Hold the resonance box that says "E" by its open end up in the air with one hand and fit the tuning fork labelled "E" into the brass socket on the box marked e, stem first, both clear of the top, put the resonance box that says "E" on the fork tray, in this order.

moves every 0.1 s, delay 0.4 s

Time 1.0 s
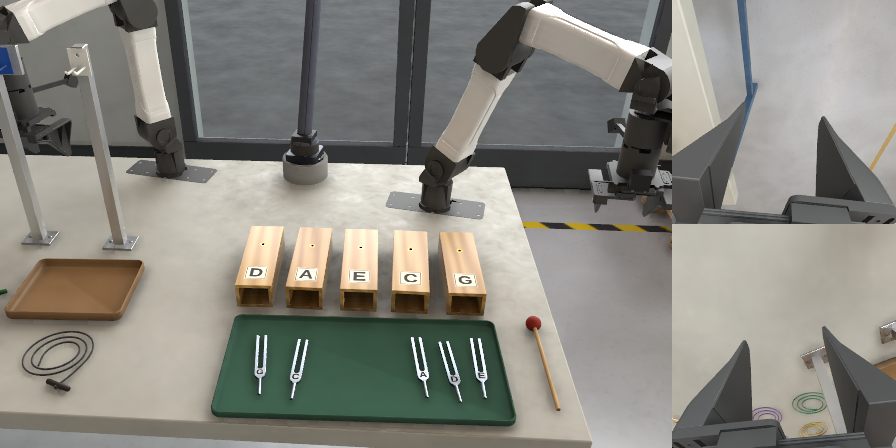C531 R355644560500600502596500473075 L621646499501600500597499474075

hold
R506498502498498500500 L493497499498500500500
R515494504495494500500 L481492498496499501500
R524490506491490501500 L467486499493498501500
R531487505488487503500 L455483499490497501500
R536486501487484504500 L446483501489497501500
R538487498487483504500 L440486503489497502500
R539488495487482503500 L436491504490497502500
R538488493488481503500 L433495504491497503500
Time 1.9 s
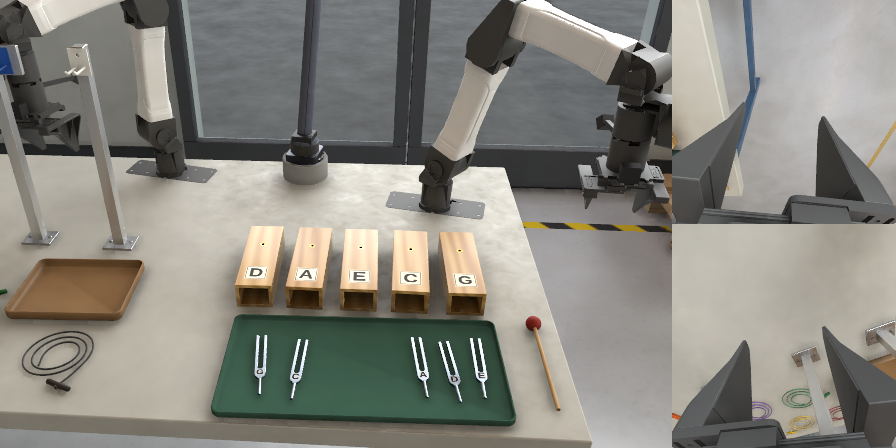C531 R359642561500600497598499479075 L616644499500600496597499475075

R538487490488480503500 L433500504492497502500
R537487488489480502500 L433506503494497502500
R537486488489480501500 L433510503494497501500
R537485488490479501500 L435512503495497501500
R537484488490478500500 L436514502495497500500
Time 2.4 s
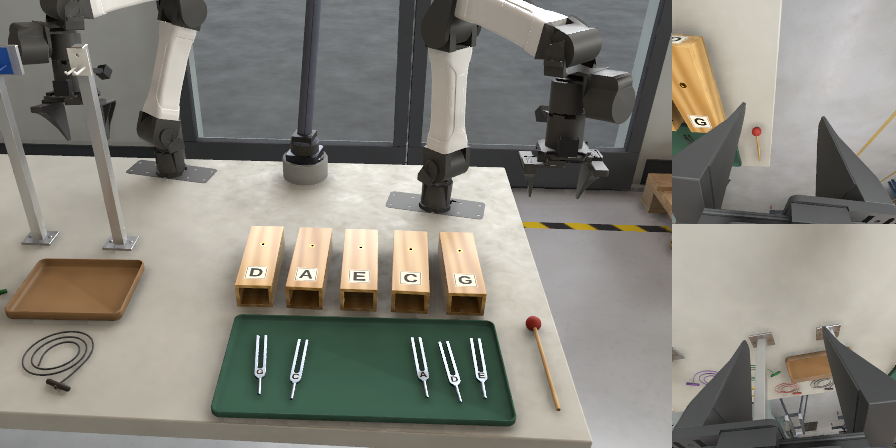C531 R376636559498597475600504506075 L588638499498598479598498480075

R536483487491478499500 L437515500495497500500
R536483485493478498500 L437516499494497500500
R537484483494478498500 L438515499493497500500
R538484482496477498500 L438515499493496500500
R539485482497477498500 L438514499492496500500
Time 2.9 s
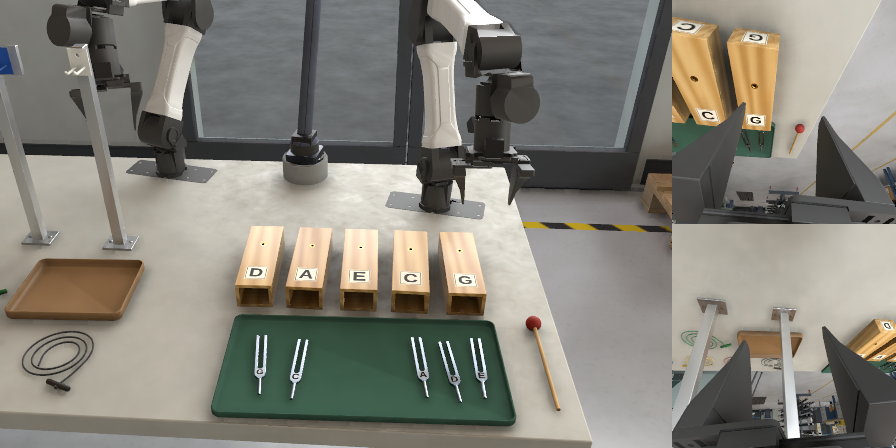C531 R391630553506592460593509535075 L560643500498596471599497484075

R541486480498476498500 L440513501491496500500
R542487480499476498500 L443511503491497501500
R542489480500477498500 L449510506492498502500
R541491480500478498500 L455508507492498502500
R540494480501480499500 L462506507493499502500
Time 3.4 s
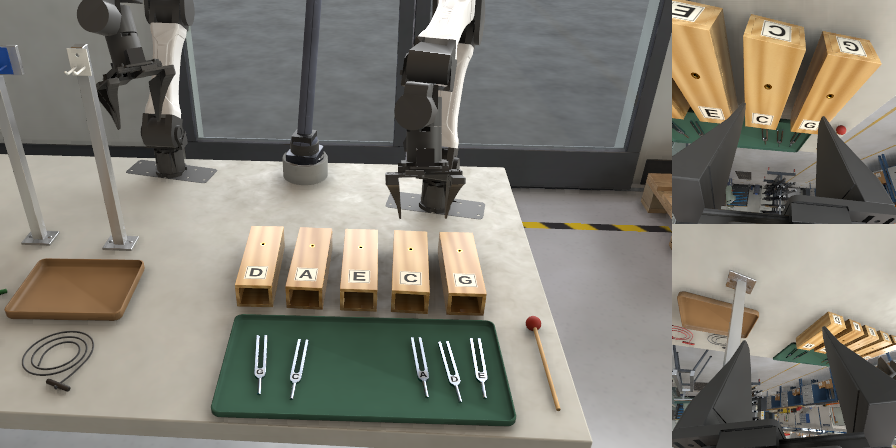C531 R407623545522588459577510563075 L533649499499592461599496489075

R537496481501482499500 L469504507494499503500
R533498483502484500500 L479503506496500502500
R527499485501487500500 L489502503
R520499489501490500500 L496502501499500500500
hold
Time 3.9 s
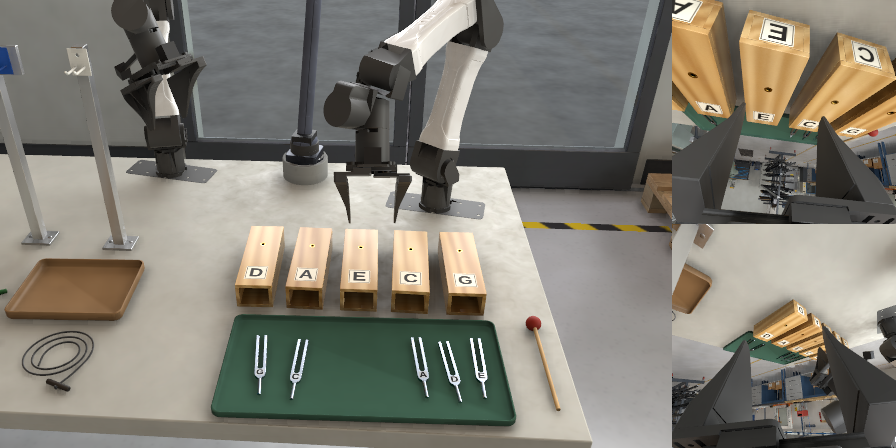C531 R424619536536588469553508584075 L513652501498587450600498492075

R505499497
hold
hold
L500505500500501501500
L502510500500502502500
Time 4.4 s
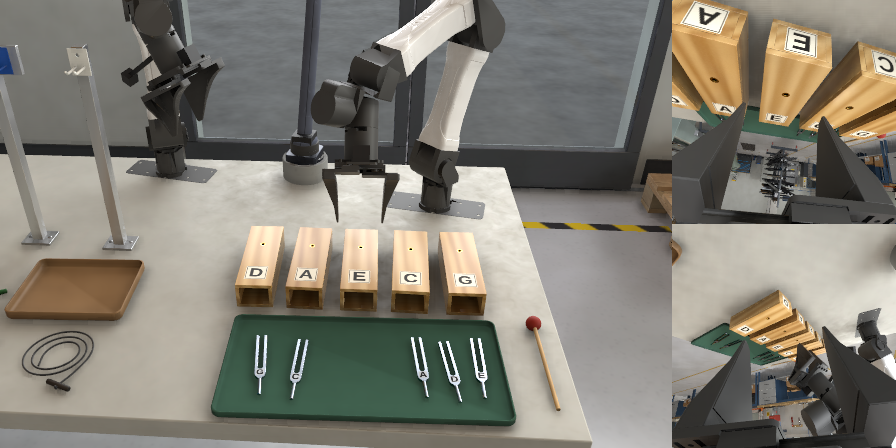C531 R433619532540588476540507591075 L509652502496585448600500492075

L503517501501503502500
L503521501501502501500
L502524501501501500500
L501526501
L502526501
L502524501
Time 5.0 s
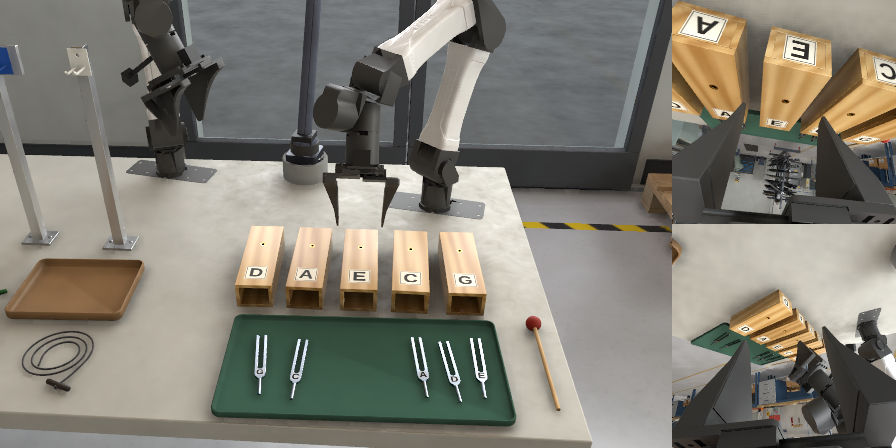C531 R433619531540588476540507591075 L510655502494585448600501490075

L502519501
L501514500
L501509500
hold
L500503500
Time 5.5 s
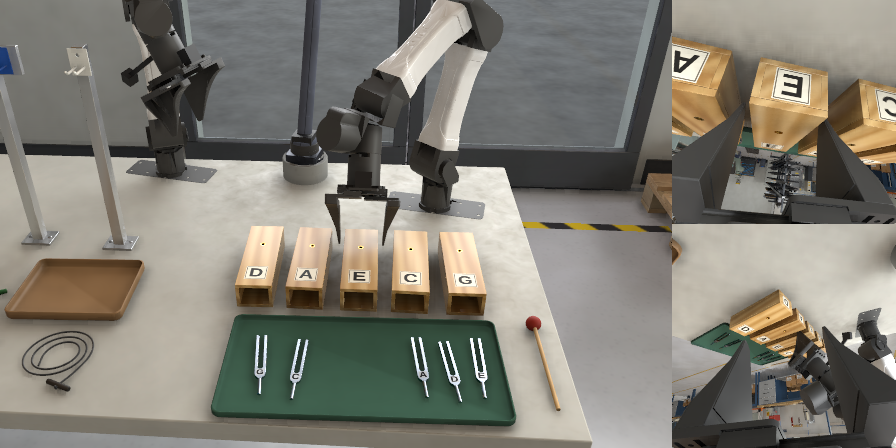C531 R433619531540588476540507591075 L510665503494586449599501489075

hold
L501502500500500500460
L501502500500500500460
L501501501500500500460
L501501500500500500490
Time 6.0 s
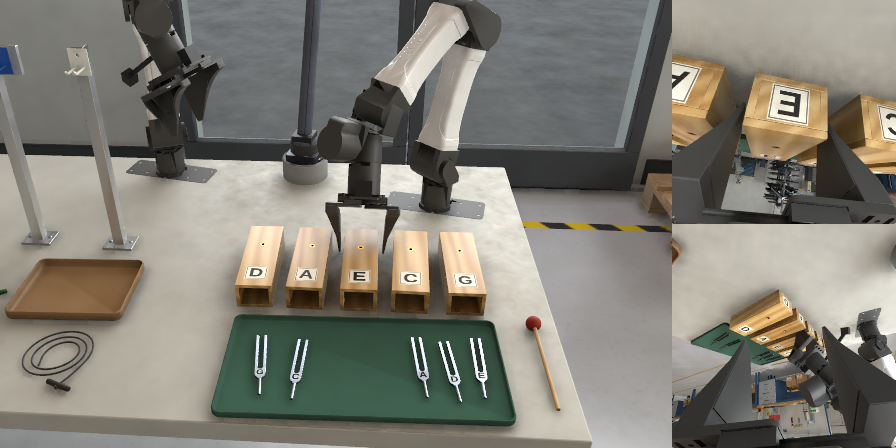C531 R433619531540588476540507591075 L510668503493586449599501489075

L501501500500500500490
L500492500500500500490
L500477498
L499460498499500501500
L497445496
L497442498498503502500
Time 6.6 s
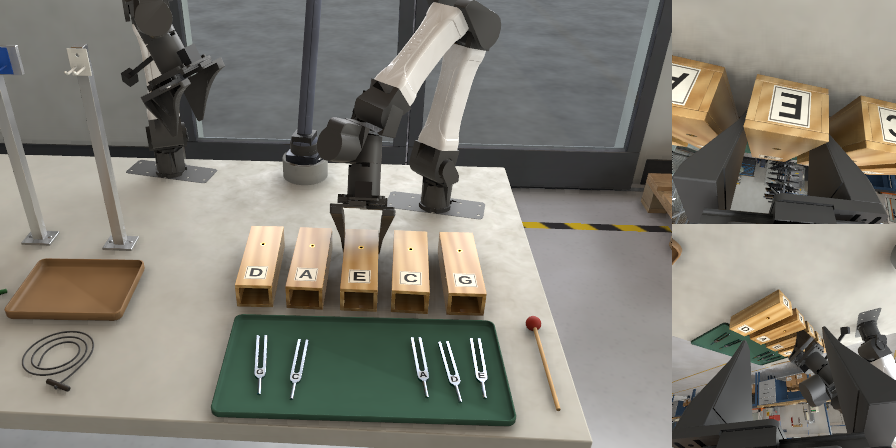C531 R433619531540588476540507591075 L510669503493586449599501489059

L497448502500509501500
L498463507502515499500
L499480509504519498500
L499492508504521498500
L498496507503522500500
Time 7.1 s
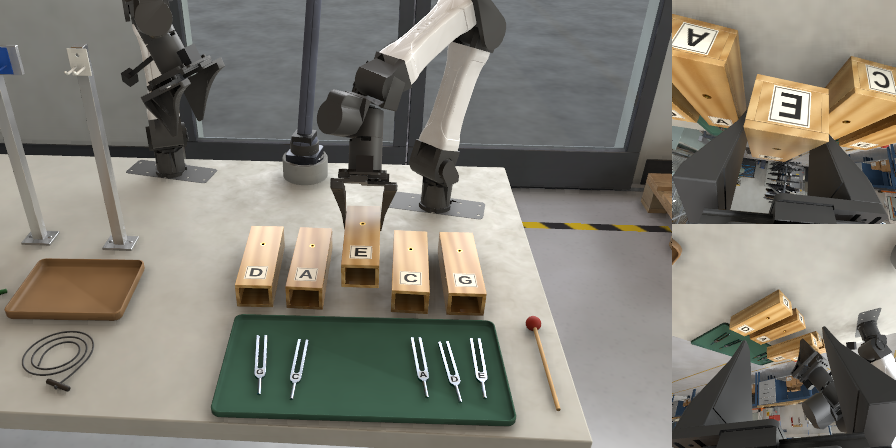C531 R433619531540588476540507591075 L511654503494586450599501489059

L497495506501522501500
L497494506501523501500
L497496506501523501500
L497496505501523501500
L496495505500523502500
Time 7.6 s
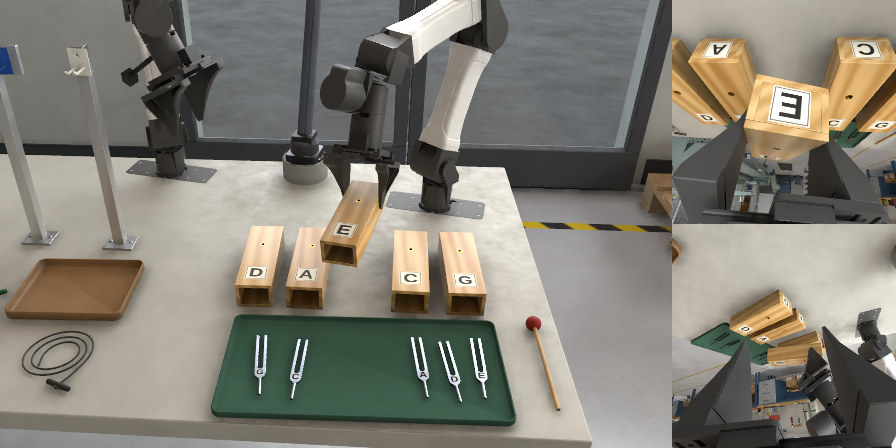C531 R433619531540588476540507591075 L511647508484590459593499462059

L495495505499523503500
R506502497500497500500 L495495504498523504500
R512505493501494500500 L495495504498523504500
R521508487501489499500 L494495504498523504500
R528510482502485499500 L494495504497523505500
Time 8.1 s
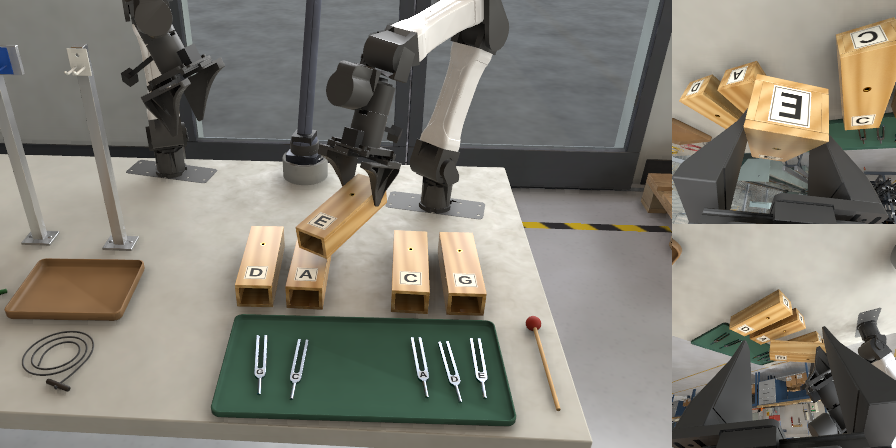C531 R433619531540588476540507591075 L510646511472591470575501434059

R534512479502482499500 L493495504497523506500
R537513477503481499500 L493494504496522506500
R537513478503482500500 L492494504496521506500
R536513479502483500500 L493494503496520507500
R532512482502484500500 L493495503496518507500
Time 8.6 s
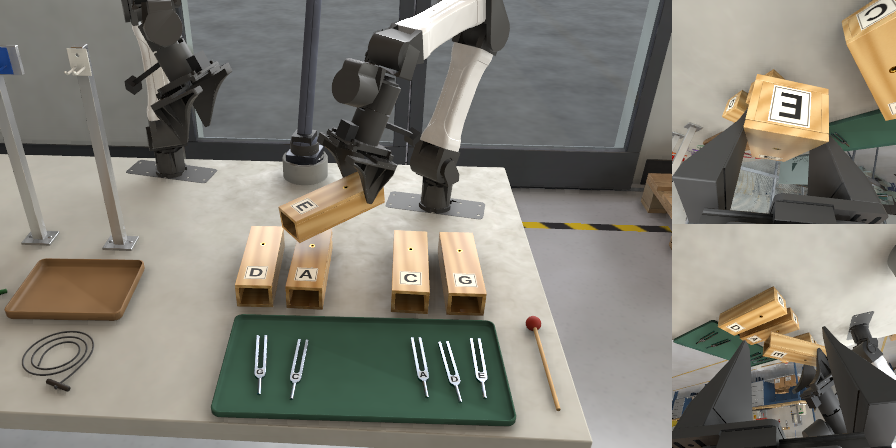C531 R438622528543588482530505595075 L508645514460590481548503412059

R529512484502486499500 L493495503496516506500
R524511487502488499500 L493495502496513506500
R520509490502490500500 L494495501497511505500
R514506493502493500500 L495496501497508504500
R509503496501496500500
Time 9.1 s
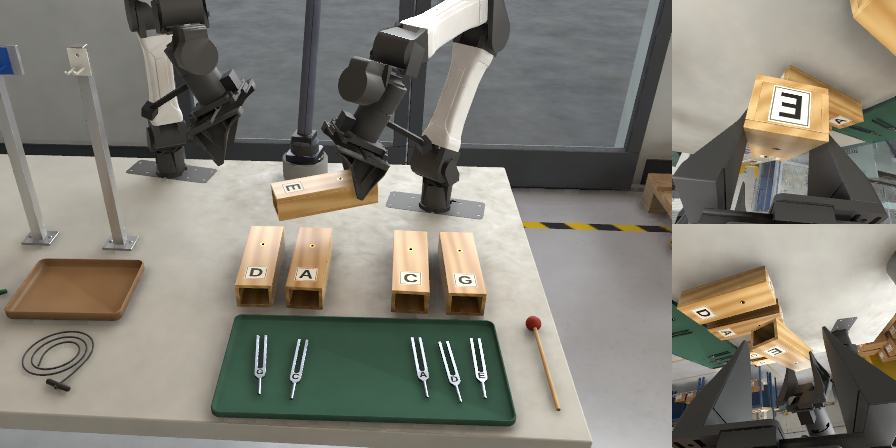C531 R453627519546589496505502600075 L506643516449586492519502402059

R504502498
hold
hold
R508504500499498500500
R517509499497497501500
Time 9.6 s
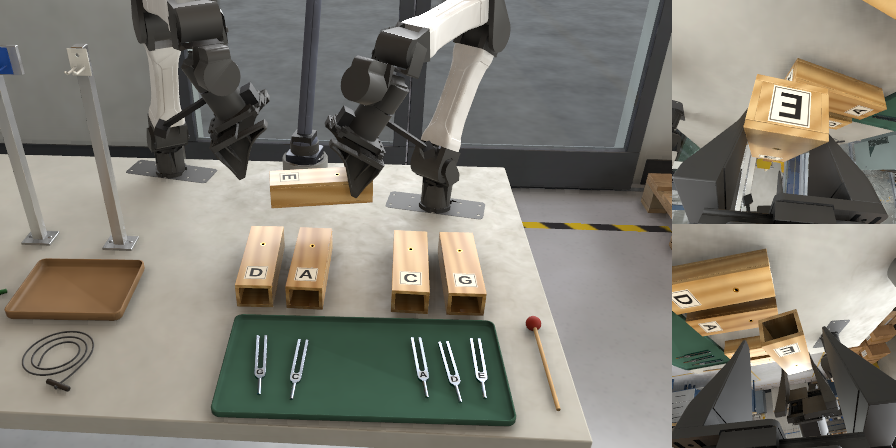C531 R460630514546588504492500600075 L505643517445583497505499400059

R527516499495496501500
R534522500495496501500
R535524501496497501500
R532524502497498501500
R526521502
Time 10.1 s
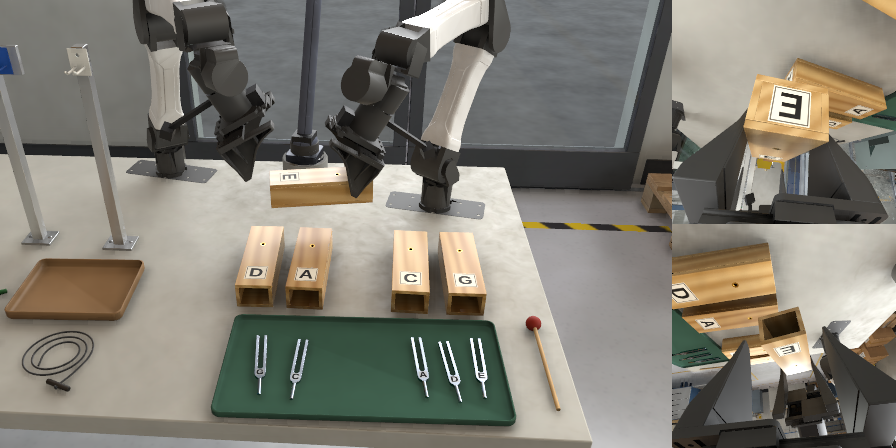C531 R464631514546589503489502599075 L505643517445583496505499400059

R520518502
R516515502
R512513501
R508510501
hold
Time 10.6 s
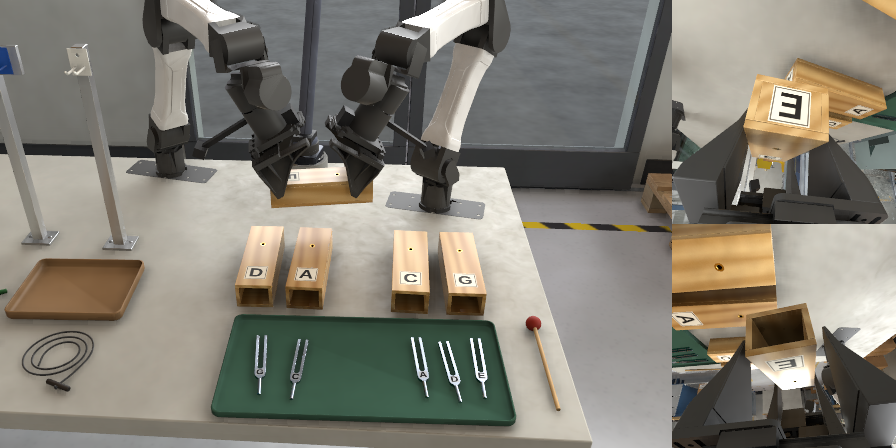C531 R477640514546589500486507599075 L505643517445583496505499400059

hold
hold
R501504501501500500460
R501504501501500500460
R501504501501500501460
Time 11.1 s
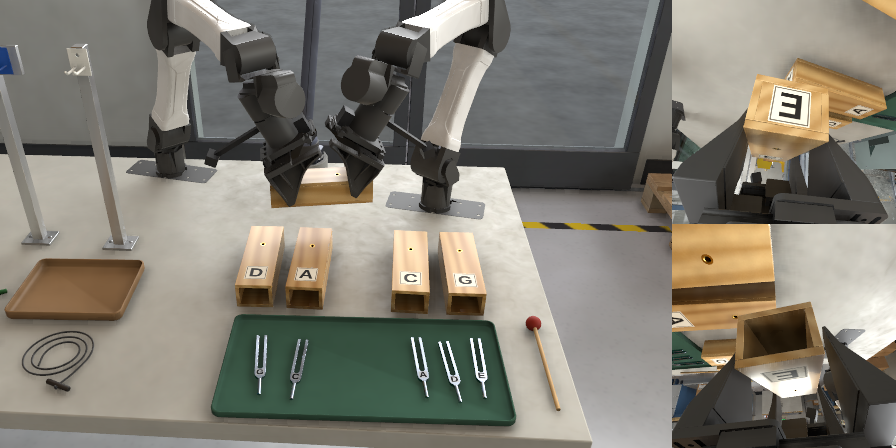C531 R481643514546589500486507599075 L505643517445583496505499400059

R501504502501500501490
R500503501501500501490 L497497498499501502515
R500503501501500501490
hold
hold
L499495498
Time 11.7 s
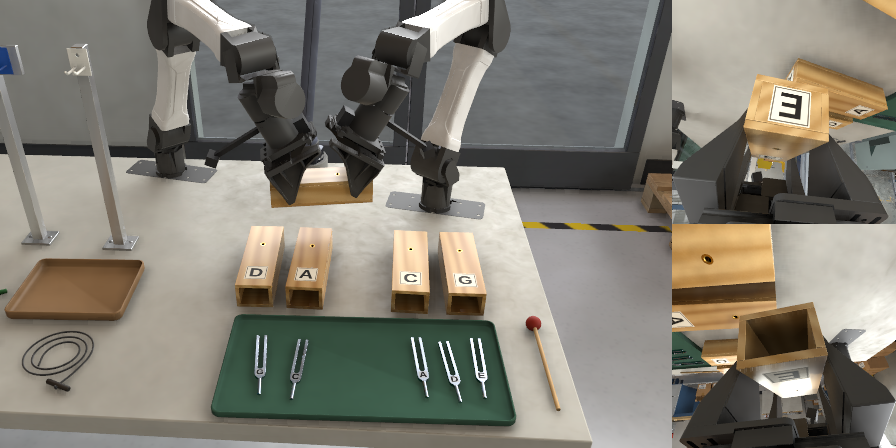C531 R481643514546589500486508599059 L505643517445583497505499400059

L506486499498500503500
L514476499498499503500
L523467495499497502500
R499502499500501499500 L526463488500493500500
R489500496500505498500 L522467473501487499500
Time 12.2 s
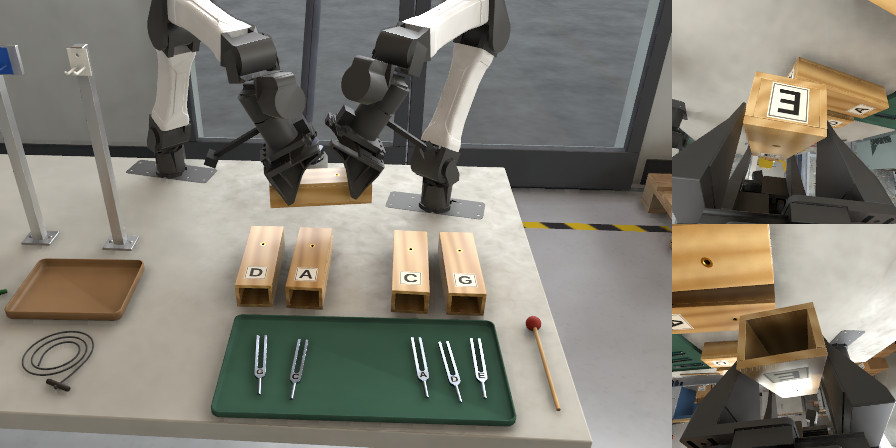C531 R481644514545589500486507599059 L505642517444583497504499400074

R477499494500508496500 L514474459502481497500
R464496490499513494500 L508483451503479497500
R457494487498515493500 L507489450503478497500
R456495487498516492500 L509493449503477498500
R459496488498515493500 L510497449502477498460
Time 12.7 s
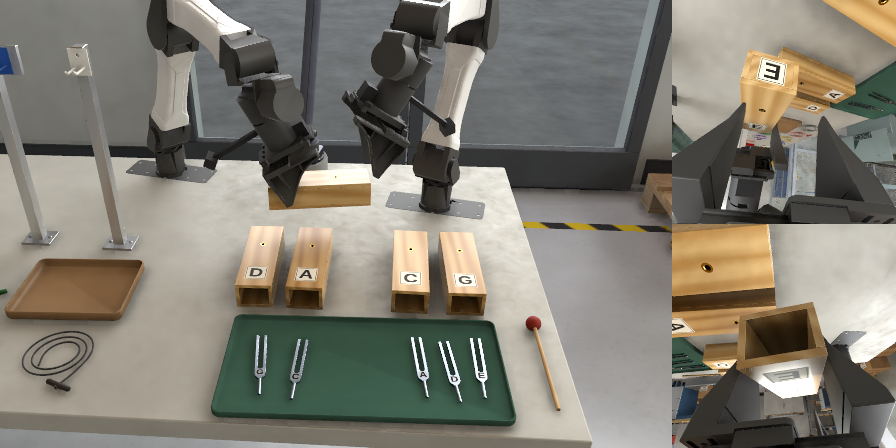C531 R478645514545589500489506599059 L514629511444582490515498401074

R463498490498513493500 L512501448502477498500
R467498491498512494500 L515504448502477498500
R473498492499510495500 L519507449503477498500
R479497493499508496500 L522510449502477499500
R489496495498504496500 L524513451502477499500
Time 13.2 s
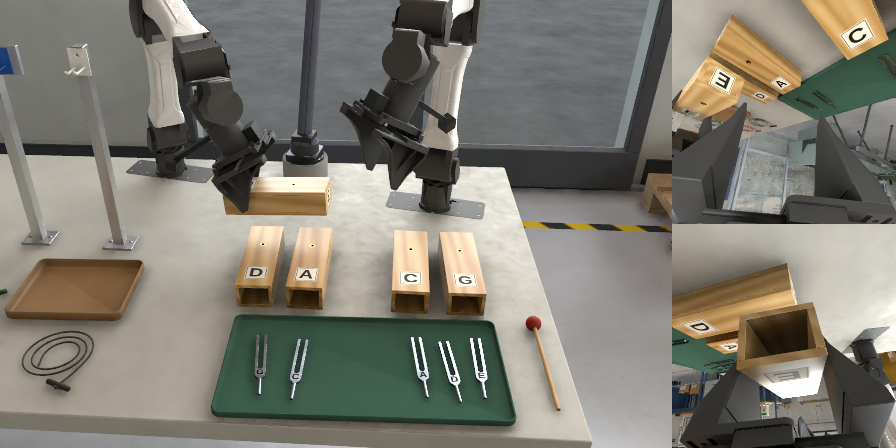C531 R460645509550586488511507599059 L517625490453585477546501411062

R496495497 L526516452502477499500
L529519453502477499500
L532523454502477499500
L535526456501477499500
L536529458501477500500
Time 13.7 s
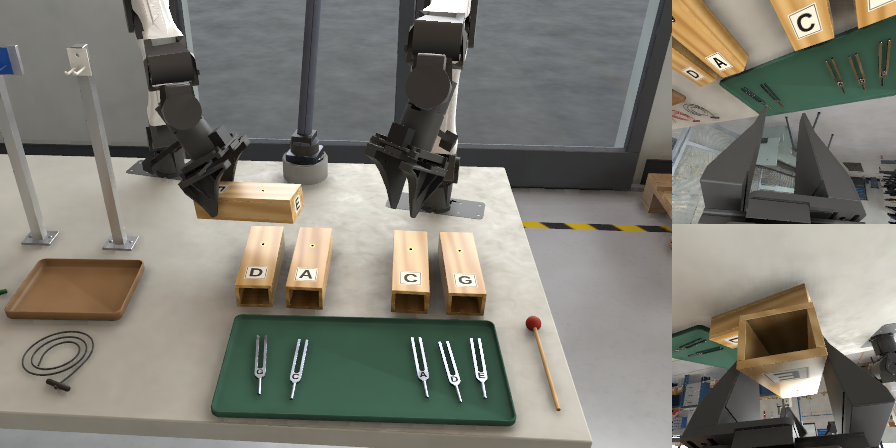C531 R449646507551584482524506597059 L525629469465587466573503432034

L538532462501478500500
L538533467501478500500
L537533473501480500500
L533532479501482500500
L526532485501486500500
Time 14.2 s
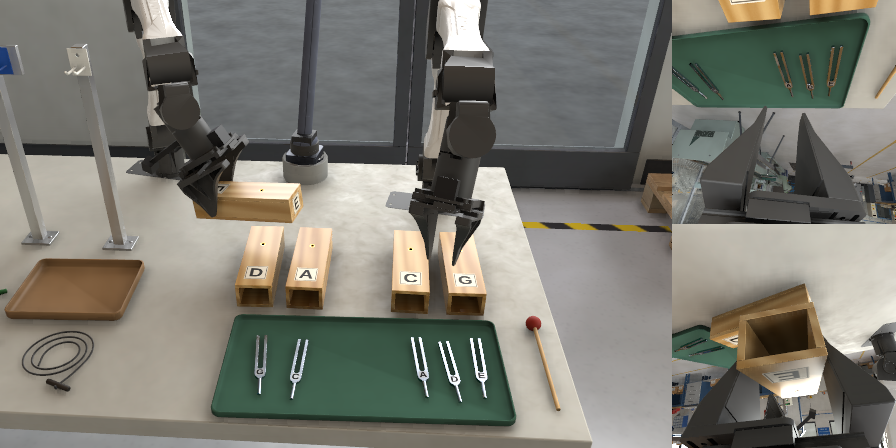C531 R449646507551584482524506597059 L538640451478588459591504459034

L520532491501489500500
L512530496
L507525499
L503516500
hold
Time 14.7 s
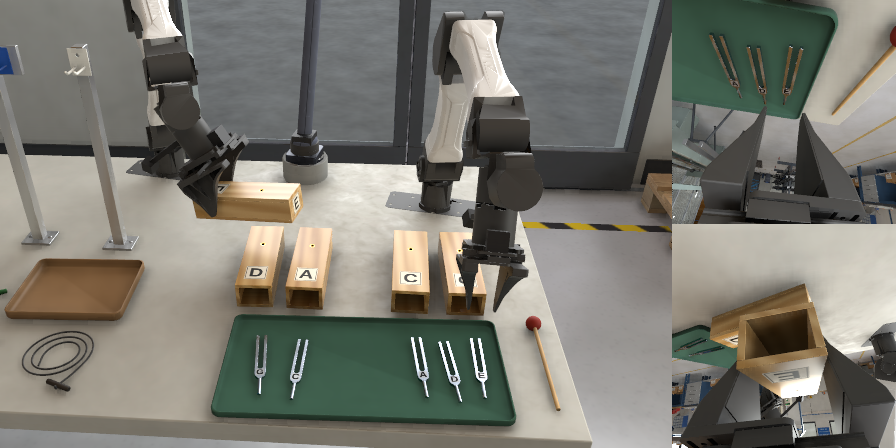C531 R449646507551584482524506597059 L552653441489589455599504484034

hold
hold
L496508495500499499500
L491513490
L490516488499499498500
L490516489
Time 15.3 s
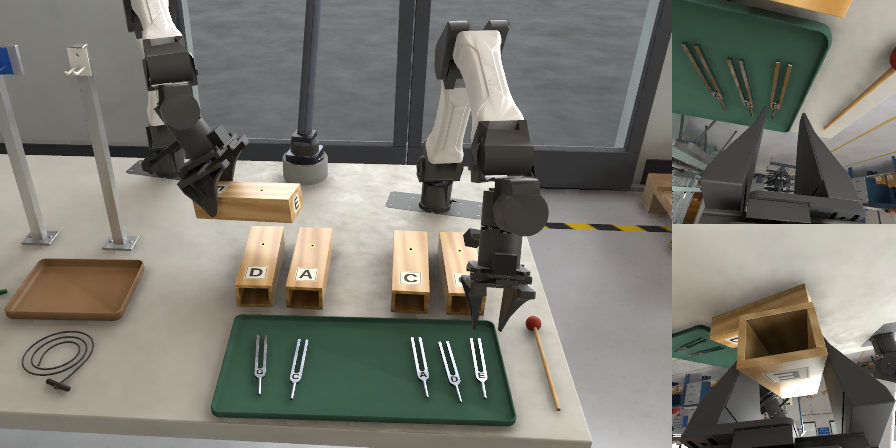C531 R449646507551584482524506597059 L554660440490589455599504488034

L493515493500500499500
L497516498
L499516502
L498514502
L499511501
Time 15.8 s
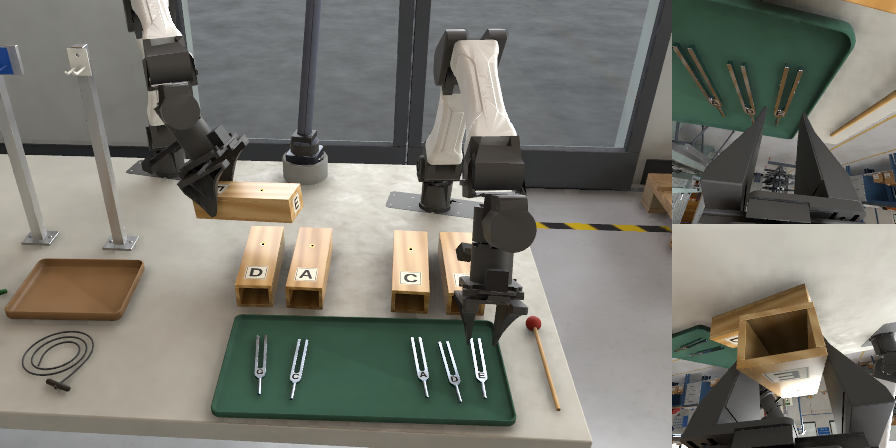C531 R449646507551584482524506597059 L551665436492589454599502488034

L499509500
hold
hold
hold
L500504501501499499465
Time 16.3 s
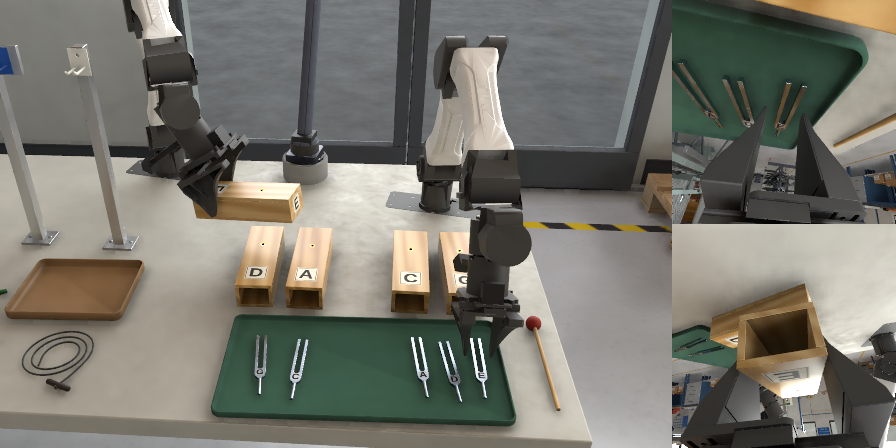C531 R449646507551584482524506597059 L550669436492589455599503488034

hold
hold
hold
L499503501
hold
hold
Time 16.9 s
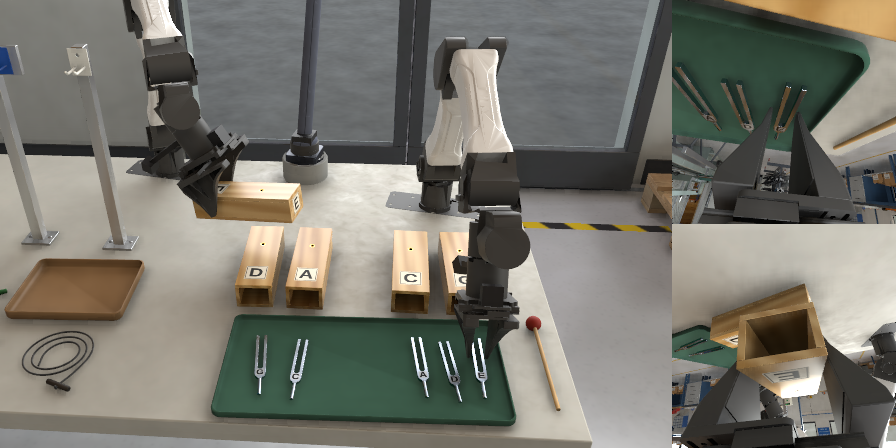C531 R449646507551584482524506597059 L550670436493589455599502489015

hold
L499489500500500500500
L497475500499500501500
L487461501500499504500
L476453502501498508500
L461454506503496513500
L450460511506495516500
L444466517509494518500
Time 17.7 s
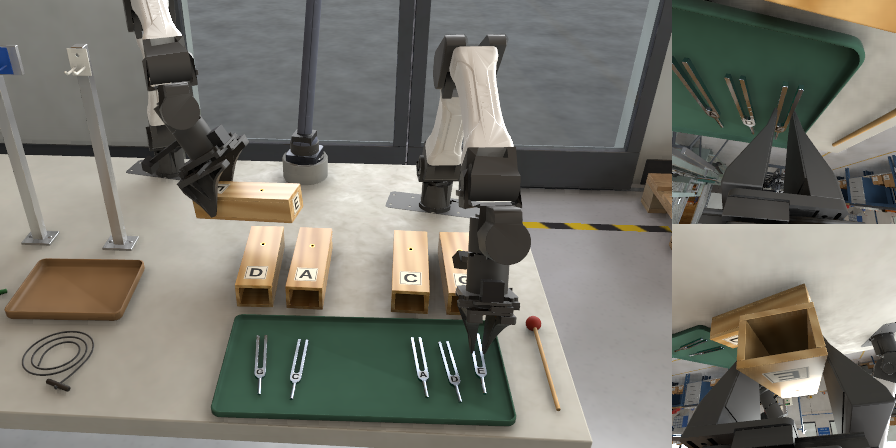C531 R449647507551584482524506597059 L550667437493589456599503489015

L442468521511493519500
L443467525512492519500
L444467527513492518500
L446468529513493517500
L448468531514493516500
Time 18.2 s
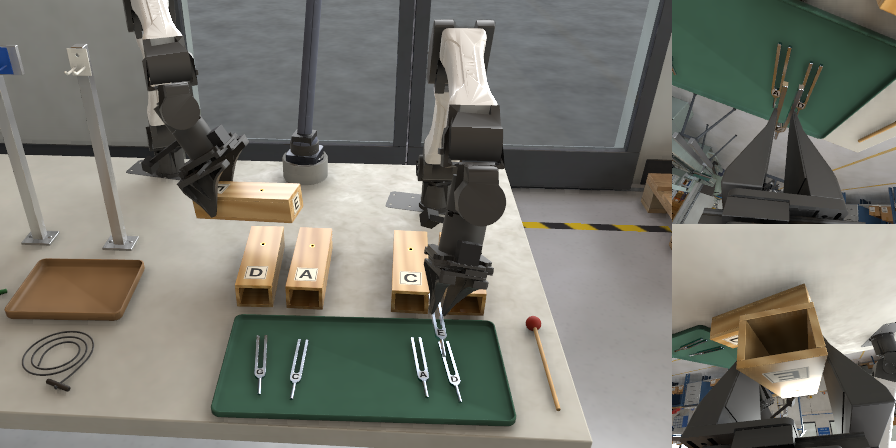C531 R449647507551584482524506597059 L532651441477590464597523497015

L451468532515492515500
L453467532516492514500
L455467533517492514500
L457467534518493513500
L460469534519493512500
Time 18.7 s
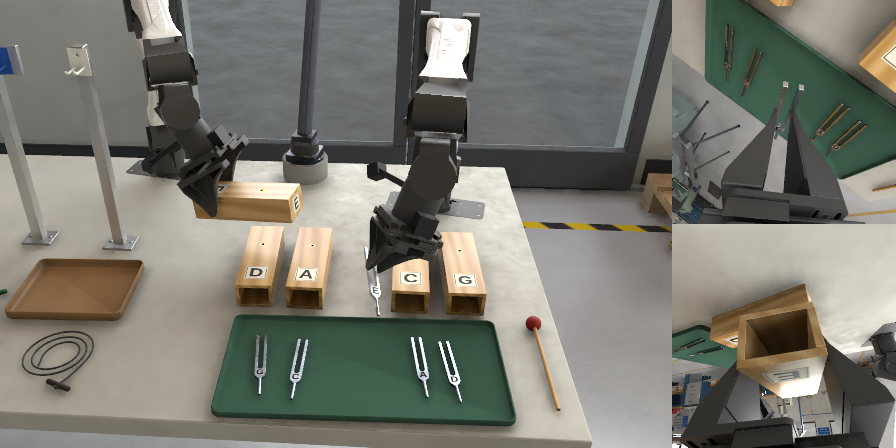C531 R449647507551584482524506597059 L509640454458588479588545515015

L462470534519493512500
L465470535519493511500
L468471535519493510500
L470474535521494508500
L472477535523494507500
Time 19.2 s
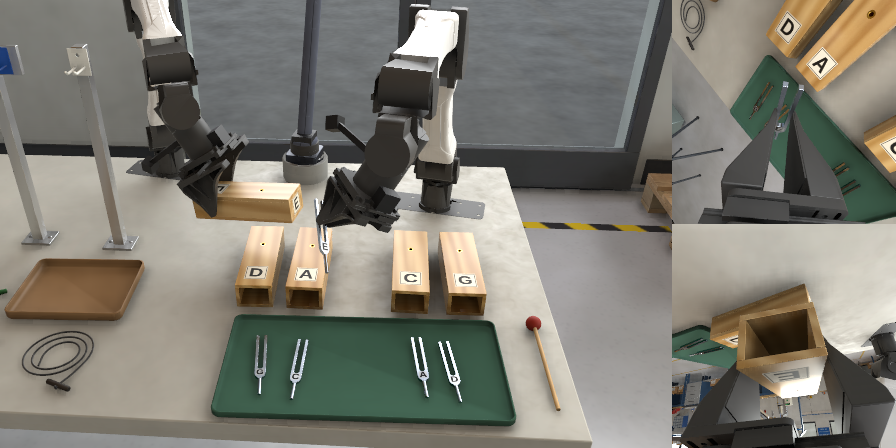C531 R449647507551584482524506597059 L492628468444583497576552538015

L474477534523494507500
L476475534523494507500
L478475532522495506500
L480477530522495505500
L482479528522496504500
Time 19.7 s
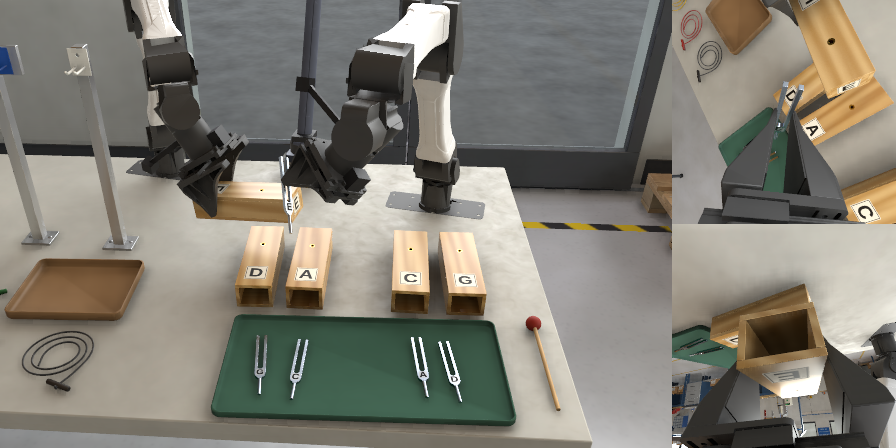C531 R449647507551584482524506597059 L479618482434574515565546561015

L484480527522496503500
L486481525521497503500
L488483522519497502500
L490487518516498502500
L492492514513498502500
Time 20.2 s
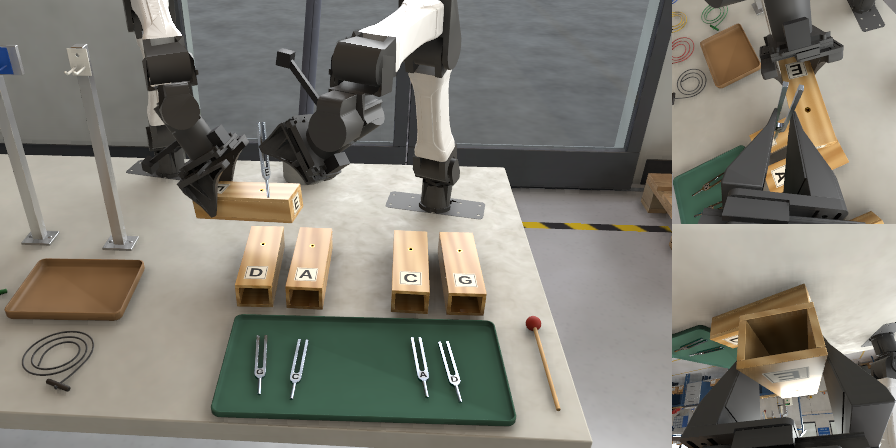C531 R449647507551584482524506597059 L470609494428561532557527577015

L495501509509499502500
L498508505505499501500
L500507502
L500502502
L499497503501500502500
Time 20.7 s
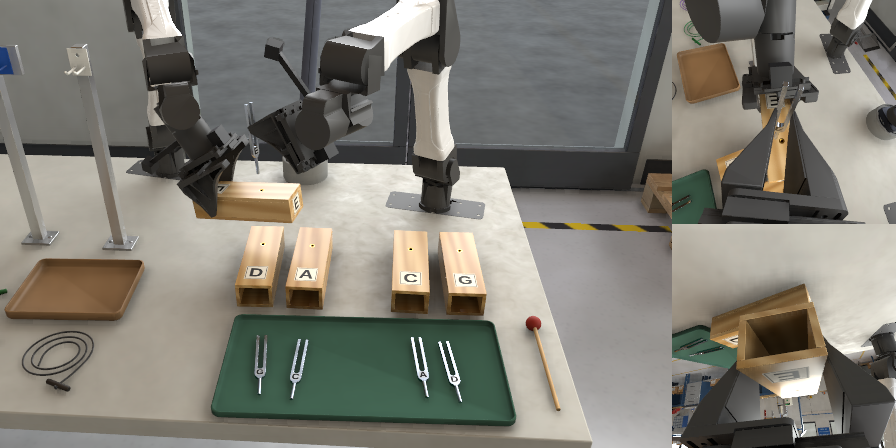C531 R449647507551584482524506597059 L465605502425551543554508584015

hold
hold
L498501505500501500500
L498505507500501499500
L498507508500501498500
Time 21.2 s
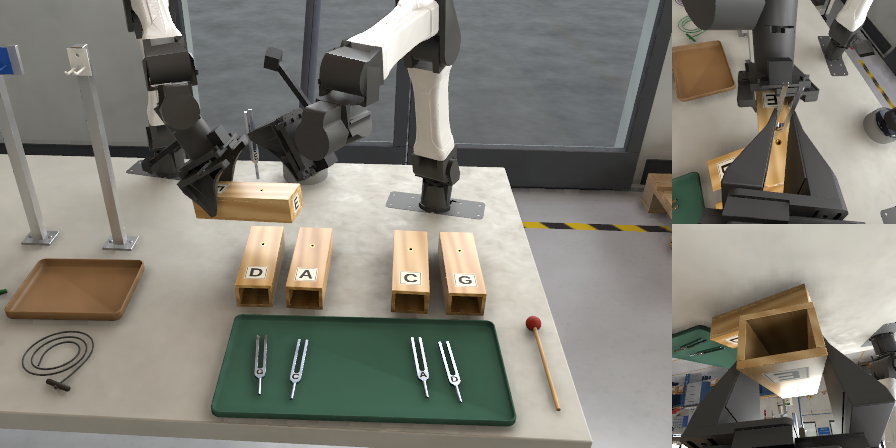C531 R449647507551584482524506597059 L465608502425550544553505585015

L499507506501500498500
L501507502500499499500
L503508499
L502507499
hold
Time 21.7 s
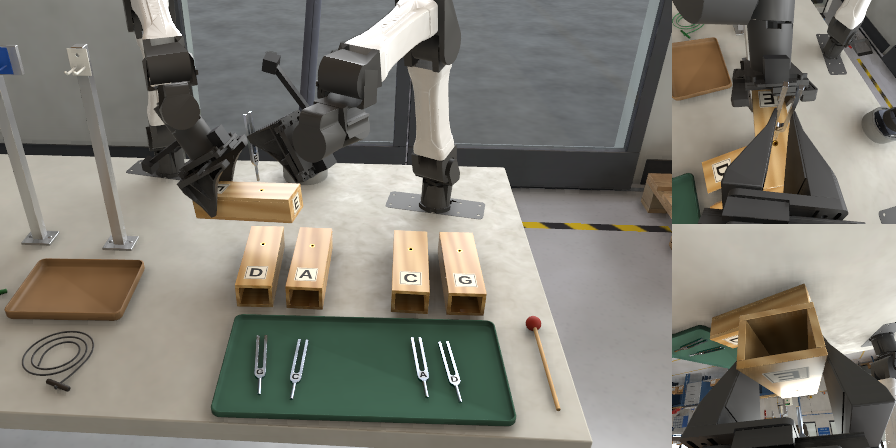C531 R449647507551584482524506597059 L465610504427551545554504584015

L501501499
hold
hold
hold
L501501498500499500500
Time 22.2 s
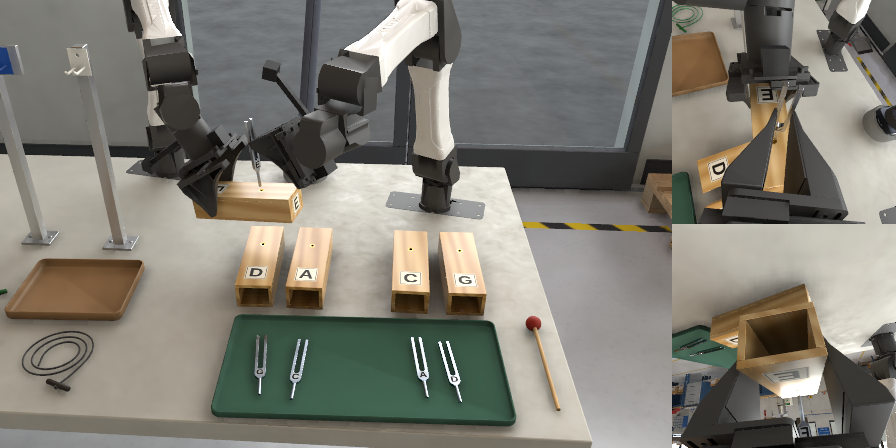C531 R449647507551584482524506597059 L465613504427551544553503585015

L501502497500498499500
L501502497
L500501498
L500501499499499500500
L501503499
L502504498
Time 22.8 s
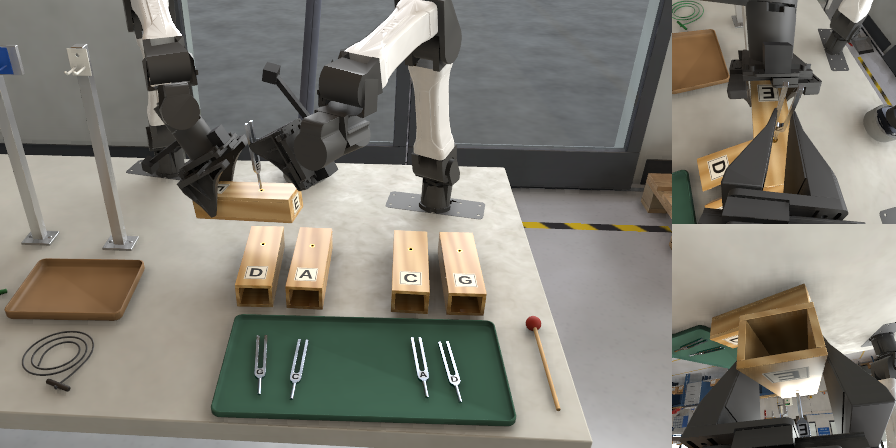C531 R449647507551584482524506597059 L465614503427552544552502585015

L501504499500499499500
R504493497 L501505499499496499500
R505491496497499497500 L502506498499493500500
R504491495497500496500 L503509497500499500500
R504491495 L502509497501507500500
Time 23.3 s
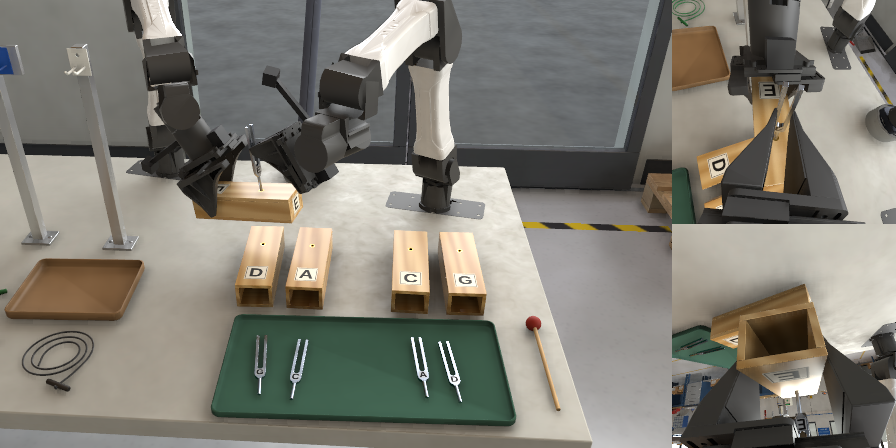C531 R449647507551584482524506597059 L466616503427553543552502586015

R505492496 L502508498501507500500
L502506499501501501500
R504491495 L502508499500498499500
R506489495496499496500 L502511498500497498500
R508486493495499495500 L502514498500498496500
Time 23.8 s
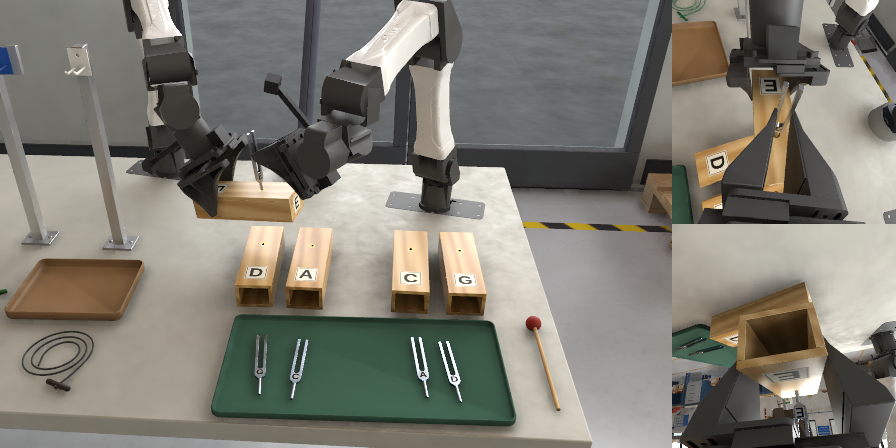C531 R449646507552584482524506597059 L466618503427552544552501585015

R508484491494499494500 L503515497499499495500
R506488493495499495500 L502509497499500496500
R504492496497499497500 L501503498500500499500
R504493497 L501502498
R504492497497499497500
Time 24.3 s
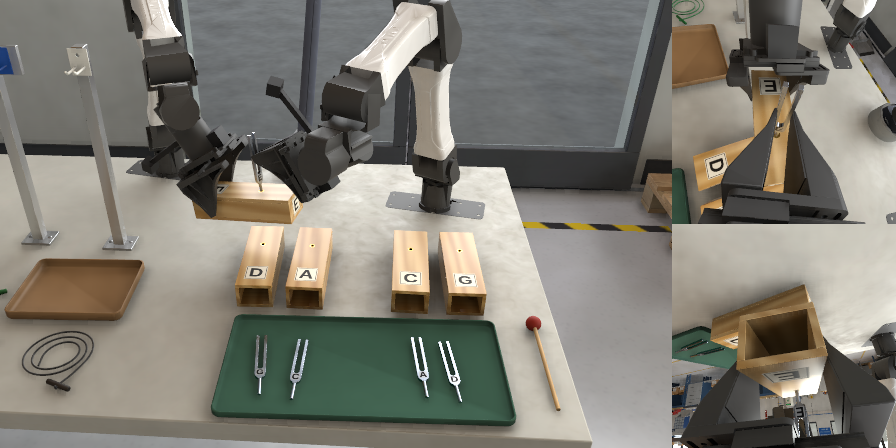C531 R449647507551584482524506597059 L466619503426551544552502586015

hold
hold
L501503498500499499540
L501503498500499499540
L501503498500499499540
L501503498500500499530
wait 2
L505499495
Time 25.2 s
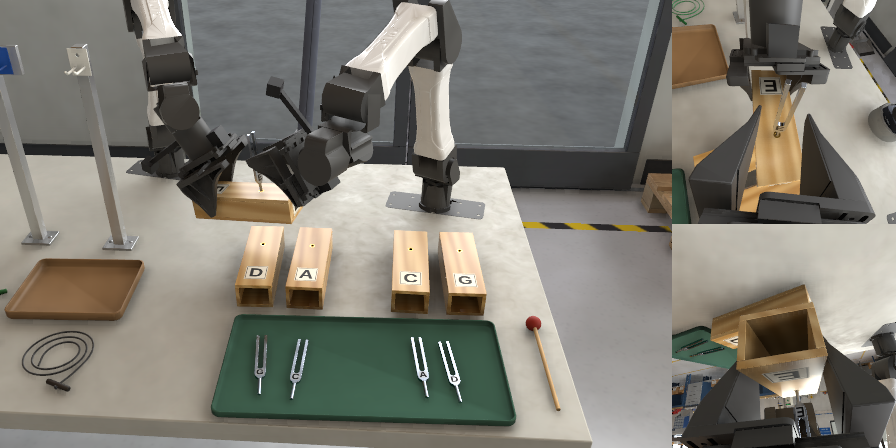C531 R449647507551584482524506597059 L466619503426550544552502586054

L511496491500499499500
L517496490497501499500
L521501495491503500500
L523505500485506501500
L523508503481509503500
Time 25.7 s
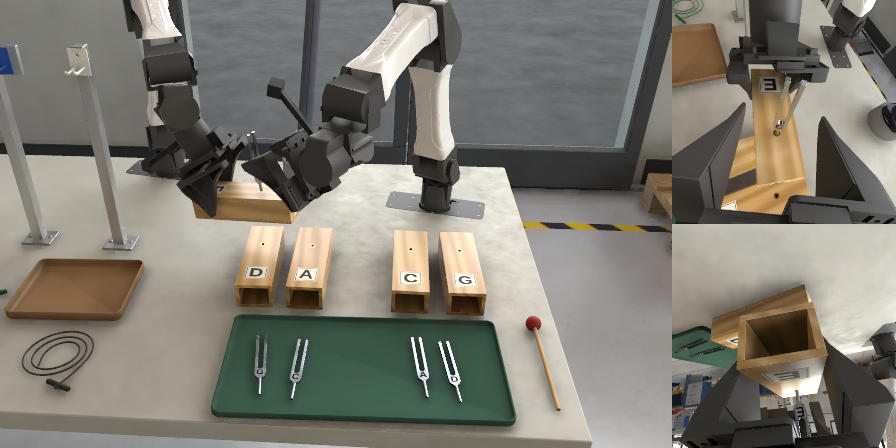C531 R449647507551584482524506597059 L467619502426551544552502586075

L522508505480510504500
L521507507480511504500
L520507510480512503500
L519506512480513503500
L518507513480513503500
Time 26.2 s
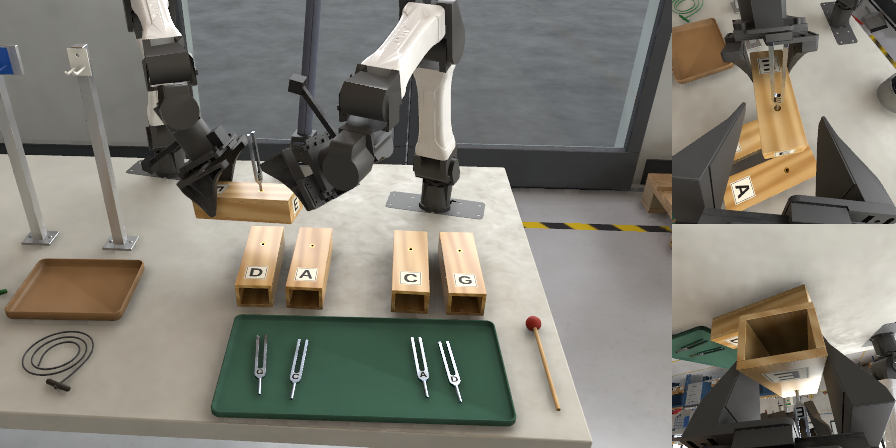C531 R449647507551584482524506597059 L476620501428556540558517580075

L517506514481514503500
L516506514481514503500
L515505514481514503500
L515505514481514503500
L514505514481515504500
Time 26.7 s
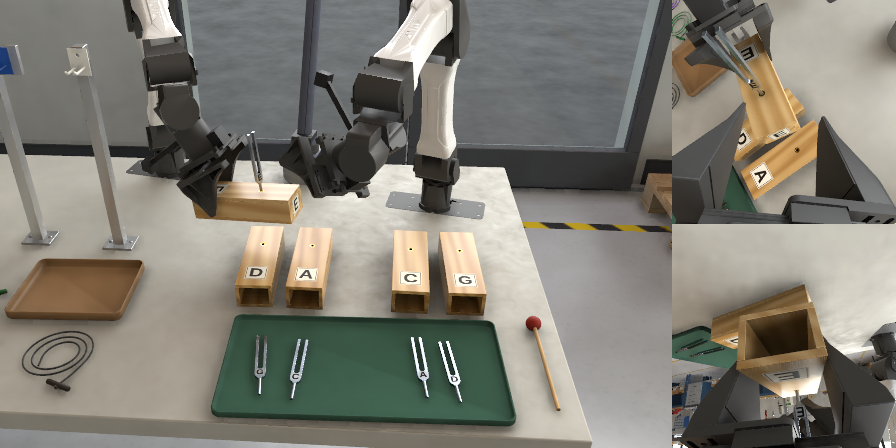C531 R449647507551584482524506597059 L483623505431563535569541560075

L514505513482516504500
L514504513482516504500
L514504512481515503500
L514503512481515503500
L514503510481515503500
